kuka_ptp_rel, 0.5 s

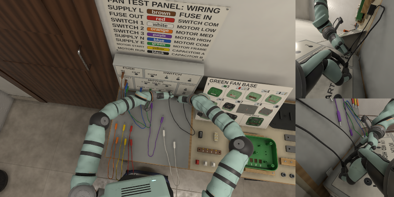R joints 105 53 -109 76 136 -31 -70, 666 -162 50, 50 -15 -86, 0 98 -18, 1, tips 13 29 90, 16 47 92, 5 38 52. L joints 102 26 -116 57 54 29 13, 675 -78 55, 49 -43 -76, -1 87 -50, 1, tips 16 -29 90, 16 -47 92, 6 -38 52. Torso joints 176. Base. Camera 223 -11 1146, 35 5 -93, 14 -99 0

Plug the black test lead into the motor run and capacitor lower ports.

R: PTP_REL {A1 -0.07, A2 -0.07, A3 0.03, A4 -0.08, A5 -0.03, A6 0.02, A7 -0.01}
R: GRIP(0.2)
R: SET_thumb({thumb_x 2.1, thumb_y 6.4, thumb_z -4.6})
R: SET_index({index_x 1.3, index_y -5.2, index_z -5.0})
L: GRIP(0.0)
L: SET_thumb({thumb_x -1.4, thumb_y 0.0, thumb_z 0.0})
L: SET_index({index_x 0.1, index_y 0.0, index_z -1.9})
